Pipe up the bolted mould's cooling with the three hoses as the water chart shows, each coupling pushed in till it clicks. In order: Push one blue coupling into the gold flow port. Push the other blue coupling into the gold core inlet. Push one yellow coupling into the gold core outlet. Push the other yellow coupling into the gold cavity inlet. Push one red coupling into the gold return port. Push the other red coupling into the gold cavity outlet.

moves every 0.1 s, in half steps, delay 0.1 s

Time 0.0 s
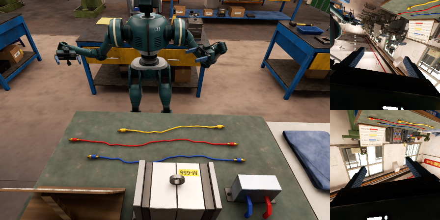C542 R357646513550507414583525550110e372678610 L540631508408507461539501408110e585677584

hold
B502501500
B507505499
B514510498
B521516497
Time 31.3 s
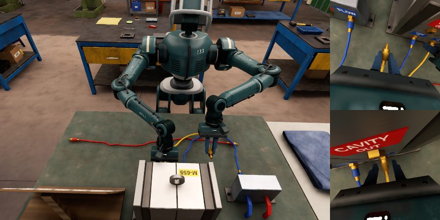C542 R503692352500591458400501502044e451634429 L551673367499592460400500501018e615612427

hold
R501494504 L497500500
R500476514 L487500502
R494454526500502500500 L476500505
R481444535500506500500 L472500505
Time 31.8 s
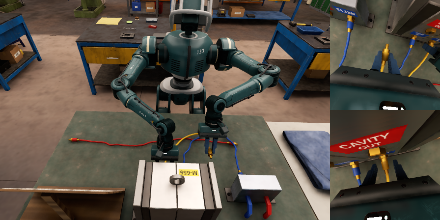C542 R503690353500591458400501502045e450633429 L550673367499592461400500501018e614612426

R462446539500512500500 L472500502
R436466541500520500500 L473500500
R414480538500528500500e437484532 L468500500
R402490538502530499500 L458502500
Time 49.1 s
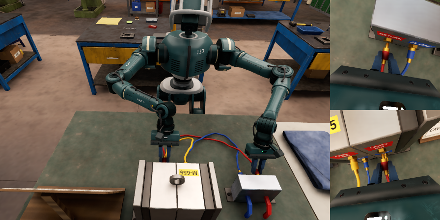C542 R502673356499589454400500502018e446626430 L601689352499591458400499501017e638619438

R500500493 L501500492
R501500492 L499498491
R500498490e506494498 L500498490
R499498488e507490495 L499498488
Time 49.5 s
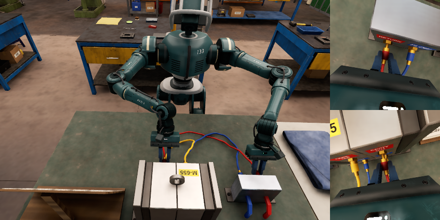C542 R503673355499589455400500502018e447626430 L601689351499591459400499501017e637620438

R499498491500502500500 Le495500496
hold
hold
hold
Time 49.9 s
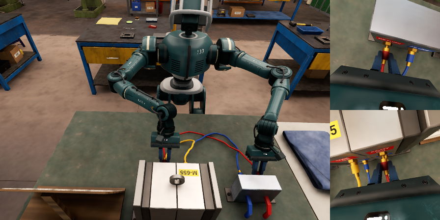C542 R503673354499590456400500502018e448624429 L601689350499591459400500501017e636620437

R499498491 L500498493
R498498487 L499498488
R498498487 L500498486
R498496487 L500498483
R498496484 L499496478
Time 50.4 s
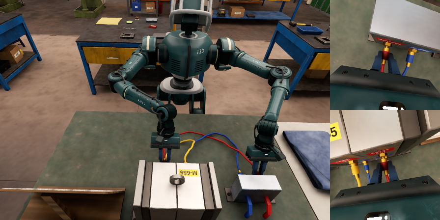C542 R503673353499590456400500502018e448624429 L601689350499591460400500501017e635620436

R498496480 L498496477
R498496477 L499496474
R498496477 L499496471
R498496477
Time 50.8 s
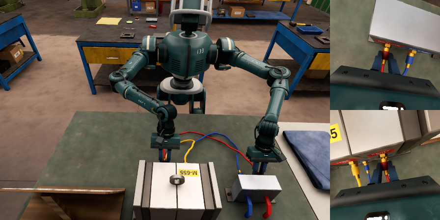C542 R503673353498590457400500503018e450624429 L601689349499592460400500501017e634620435

R498496484
R499496491 L500496486
R499498498 L500498493
R500498503 L499498498
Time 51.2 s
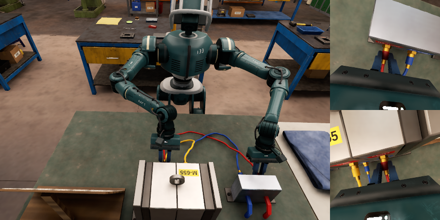C542 R503673352499590456400500502018e450624428 L602689349499592461400500502017e634620435

R500498507 L498498501
L498498501
hold
hold
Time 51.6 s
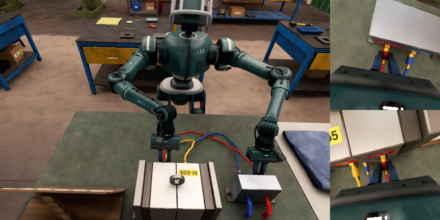C542 R503673352499589455400500503018e448625429 L601689349499591459400500501017e635620436

R500498503500500500500
hold
R500498503
hold
R498498501
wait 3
R500500500500500500527 L500498503500500500527
hold
